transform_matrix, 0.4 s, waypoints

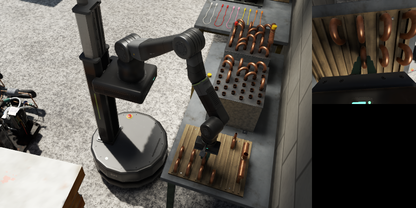R 564 -313 40, 0 0 -100, -100 1 0, 14. Base. Camera 601 -1128 1254, -23 64 -73, 94 33 0
matrix: -0.008 -1.000 -0.001 0.564 -1.000 0.008 0.002 -0.313 -0.002 0.001 -1.000 0.040; gripper: 0.014
base: 0.000 0.000 0.000

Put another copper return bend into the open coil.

matrix: -0.008 -1.000 -0.001 0.564 -1.000 0.008 0.002 -0.312 -0.002 0.001 -1.000 0.053; gripper: 0.000
